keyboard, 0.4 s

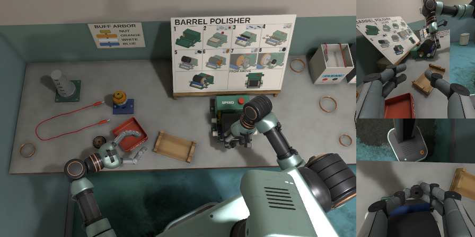R 200 1185 363, -20 96 -21, -97 -22 -7, 16, tips 0 -17 145, 12 17 146, -12 17 146. L -145 1099 341, 83 25 49, 42 29 -86, 36, tips 0 27 145, 12 -27 146, -12 -26 147. Base. Camera 1256, -1 93 37, 100 1 0

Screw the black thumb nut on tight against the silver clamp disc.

R> a44 r22 w6 k13 e8 j10 x15
